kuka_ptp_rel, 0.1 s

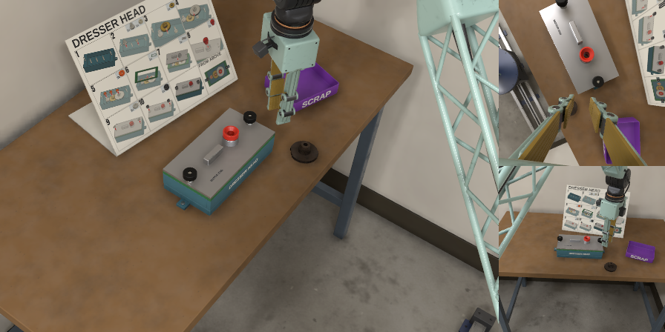R joints 31 46 88 0 45 90, 775 -454 135, 1 -1 -100, 85 -52 1, 40. Torso joints 148. Camera 202 599 1249, 35 -57 -74, -81 -58 7

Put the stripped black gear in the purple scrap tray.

PTP_REL {A1 1.15, A2 -0.09, A3 1.93, A4 0.15, A5 -1.93, A6 -7.60}
